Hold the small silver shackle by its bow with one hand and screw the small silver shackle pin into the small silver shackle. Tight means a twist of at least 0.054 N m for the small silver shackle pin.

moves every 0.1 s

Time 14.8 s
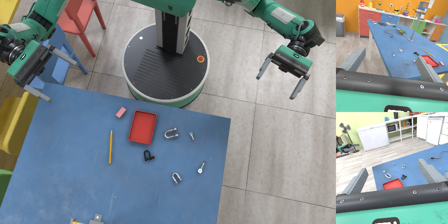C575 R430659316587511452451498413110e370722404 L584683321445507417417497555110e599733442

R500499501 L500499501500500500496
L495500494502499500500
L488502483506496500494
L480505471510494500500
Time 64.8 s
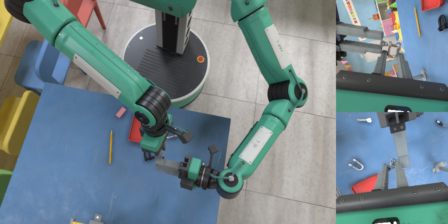C575 R494690272507592461474464411016e421618354 L492692263405519526507590458023e599694323

R499499502495452521500
R499500502495452521500
R499499501495451521500
R499498501495452521500
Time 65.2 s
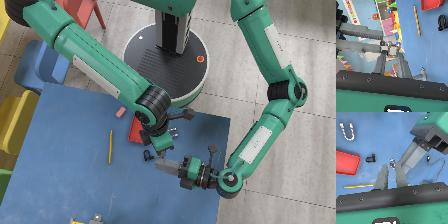C575 R494690272507592460551462422016e420621354 L492692263405519526507590458023e599694323

R499499501495454520500
R500500501496459518484e501506498
R500500501497473512500
R500499501499491504500
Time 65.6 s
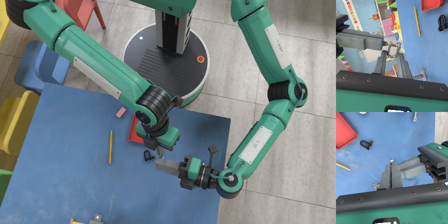C575 R494690272507591460588475459002e419623353 L492692263405519526507590458023e599694323

R499499501502517492500
R499499502503538483500
R499499502504546480500
R500499502505547479500e506496501
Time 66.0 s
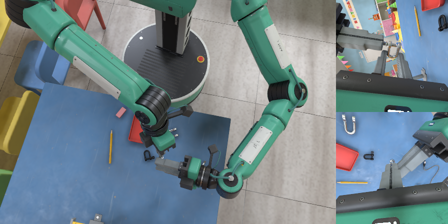C575 R494690272507591460546461420002e419622353 L492692263405519526507590458023e599694323

R500499501505547479500
R500499501505547480500
R499499502505547480500
R499499502504548479500
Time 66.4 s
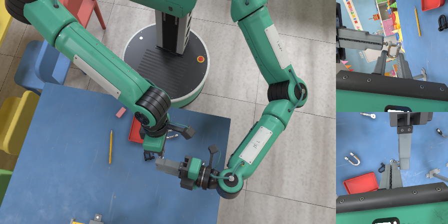C575 R494690272508592461470464411002e421619354 L492692263405519526506590458023e599695323

R500499502504548479500
R500499502505548479500
R500499501505547480500e508495501
R500499501505547480500
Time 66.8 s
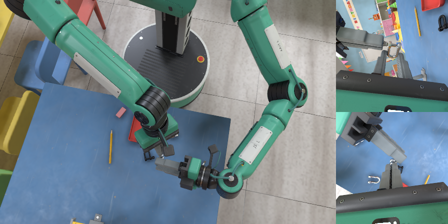C575 R494690272508591460412488455002e422616355 L492692263405519526506590458023e599694323

R500499502505547479500
R499500502505547479500
R499499502505548479500
R500499502505544481500
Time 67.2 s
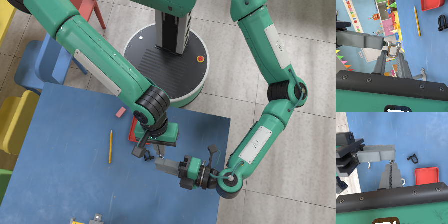C575 R494690272508591460405519524002e424613356 L492692263405519526507590458023e599694323

R500499502503527488500
R500499502501510496500
hold
hold
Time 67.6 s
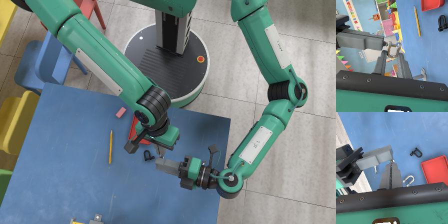C575 R494690272508591460412525539002e426612357 L492692263405519526507590458023e599694323

R499499502500498500514
R499499502500494502500
R499498502498482508500e500505498
R499497501497468514500
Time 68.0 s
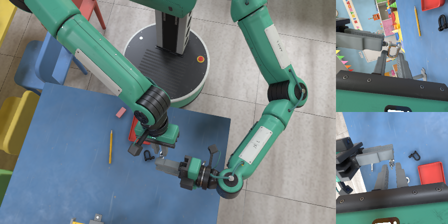C575 R494690272508591460404518521016e425612357 L492692263405519526507590458023e599694323

R499497501496458518500
R499499501495454520500
R499500502495452521500
R499499502495452521500e498508496
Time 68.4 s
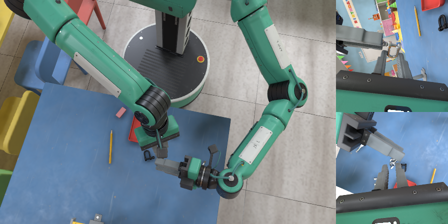C575 R494690272508592461413487453016e423616355 L492692263405519526507590458023e599694323

R499498501495452521500
R500499501495452521500
R499499501495451521500
R499499501495451520500
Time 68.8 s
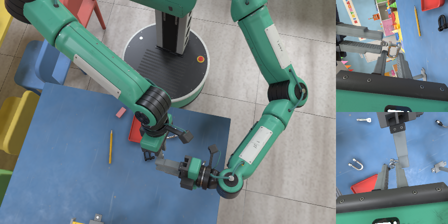C575 R494690272508592461473464411016e421619354 L492692263405519526507590458023e599694323

R499499502495452521500
R499498502495452521500
R500498501495452521500e501505498
R499499501495454520500
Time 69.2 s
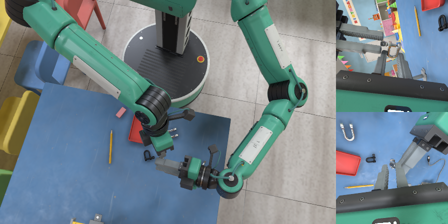C575 R494690272507591460550462422016e420621353 L492692263405519526507590458023e599694323

R499499501496466515500
R499500501498479509500
R500500501499484507500
R500499501498486506500
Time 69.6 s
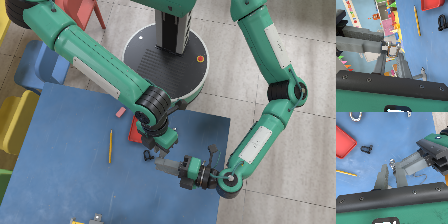C575 R494690272507591460578470445016e419622353 L492692263405519526507590458023e599694323

R500499501498486506500
R499499501499487506484
R499499502499490504500
R499499502499498501500
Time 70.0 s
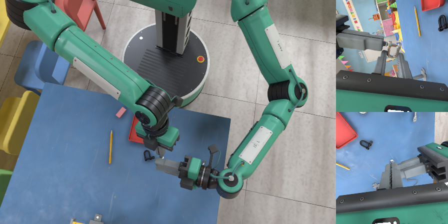C575 R494690272507591460588475459002e419623353 L492692263405519526507590458023e599694323

R499499502502518492500
R500499502504537484500
R500500502505545480500e506496501
R500499502505547479500
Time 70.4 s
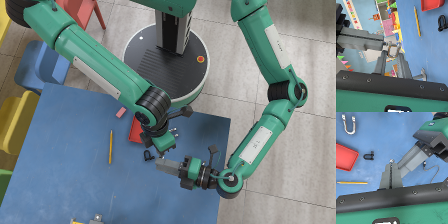C575 R494691272507592460546462420002e420622353 L492692263405519526506590458023e599694323

R500499502505548479500
R499499502505547479500
R499499501505547480500
R499499501505548480500
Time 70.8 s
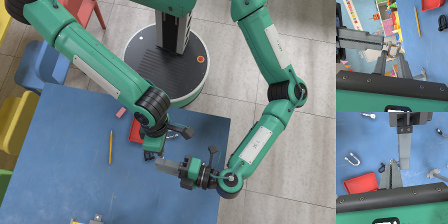C575 R494690272508592461470465411002e421620354 L492692263405519526506590458023e599694323

R500499502505547480500
R500499502504547480500
R500499502504547479500
R500499502505547479500
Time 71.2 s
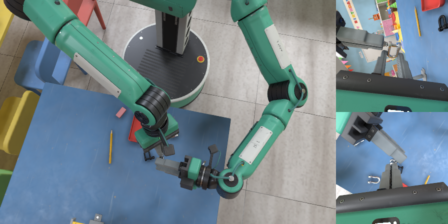C575 R494690272509591460412488454002e422617355 L492692263405519526507590458023e599694323

R499499501506548479500e508495501
R500499501505548479500
R500499501505547480500
R499499502505544481500
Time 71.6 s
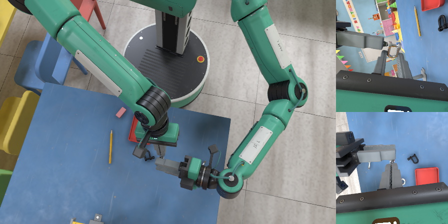C575 R494690272508591460405519524002e425613356 L492692263405519526507590458023e599694323

R499499501503528487500
R499499501
hold
R499499502500500500500
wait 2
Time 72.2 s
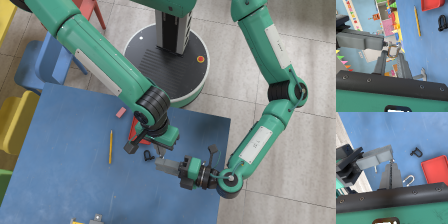C575 R494690272509591460412526539002e425612357 L492692263405519526507590458023e599694323

R499499501500499501514
R499499501499495503500
R499499502498481508500
R499498502497467514500
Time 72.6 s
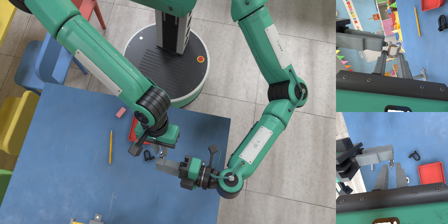C575 R494691272508591460404518520016e425613356 L492692263405519526507590458023e599694323

R499497502496459518500
R499498502495454520500
R500499502495452520500
R499499501495452521500e498509497
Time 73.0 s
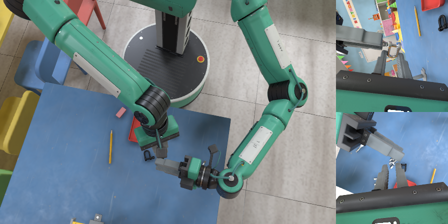C575 R494690272508592461412488453016e422617355 L492692263405519526507590458023e599694323

R499499501495452521500
R500499501495452521500
R499499501495452521500
R499499501495451521500
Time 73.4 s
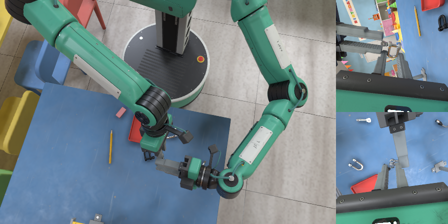C575 R494690272507592461473464411016e421619354 L492692263405519526507590458023e599694323

R499499502495452521500
R500499502495452520500e500505498
R499499501495452521500
R499499501495452521500
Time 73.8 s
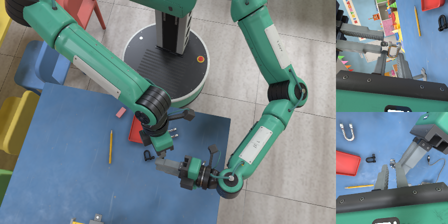C575 R494690272507591460550462422016e420621354 L492692263405519526507590458023e599694323

R499500501495453520500
R499501501496458518484
R500500501497474512500
R500499501499492504500
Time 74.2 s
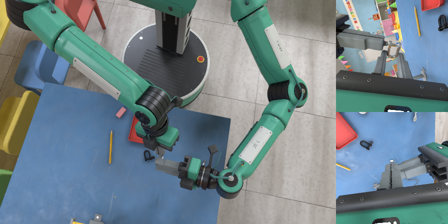C575 R494691272507591460587475458002e419623353 L492692263405519526507590458023e599694323

R500499501502516493500
R499499501504537484500
R499499501504546480500
R500499501504547479500e504496501
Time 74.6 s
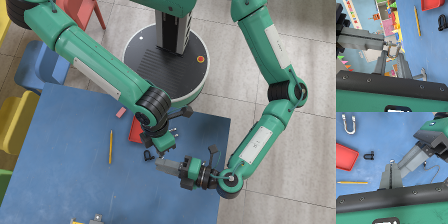C575 R494691272507592460546462420002e419623353 L492692263405519526507590458023e599694323

R500499502504547479500
R500499502505548479500
R499499501505547479500
R499499501505547480500
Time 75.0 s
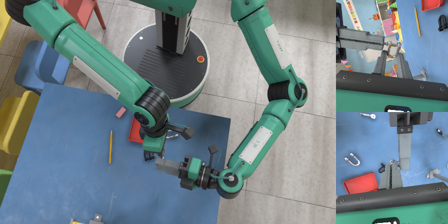C575 R494691272508592461470465411002e420620354 L492692263405519526506590458023e599694323

R499499501505548480500
R500499502504548480500e506494502
R500499502504547479500
R500499502505547479500
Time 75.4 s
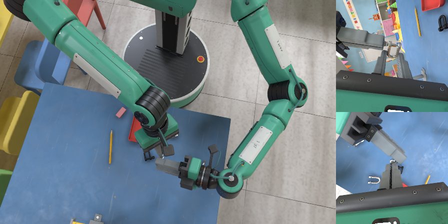C575 R494691272509591460412489455002e422617355 L492692263405519526507590458023e599694323

R499499501505547479500
R500499501505547480500e509494502
R500499502505547480500
R500499502505544481500
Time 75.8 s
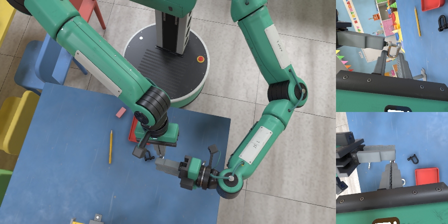C575 R494691272508591460405519523002e424614356 L492692263405519526507590458023e599694323

R499499502503528488500
R499499501501510495500
hold
hold
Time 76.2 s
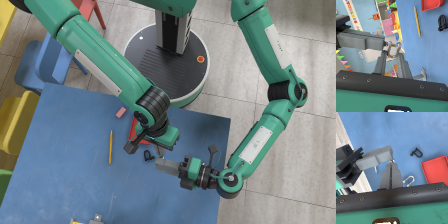C575 R494691272509591460412526539002e425613357 L492692263405519526507590458023e599694323

R499499502500498501514
R499499502500495503500
R499498502498482508500
R500497502496468514500
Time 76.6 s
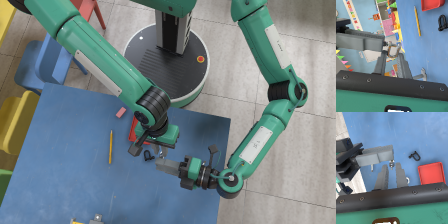C575 R494690272508591460404518521016e424613356 L492692263405519526507590458023e599694323

R499498502496458518500
R499499502496454520500
R499498501495452520500
R499498502495452521500e498508497
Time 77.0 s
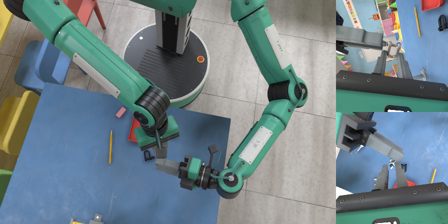C575 R494690272508592461412488453016e422617355 L492692263405519526507590458023e599694323

R499499502495452521500
R500499501495453520500
R499499501496465515500
R499499501497478510500
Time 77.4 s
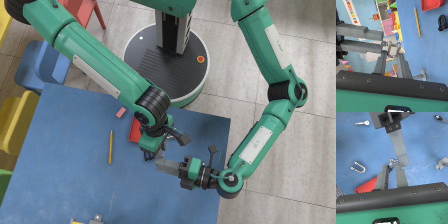C575 R494690272508592461459467415016e420619354 L492692263405519526507590458023e599694323

R499499502498483507500
R500499502499484507500
R499498501498484507500
R500498501498482508500
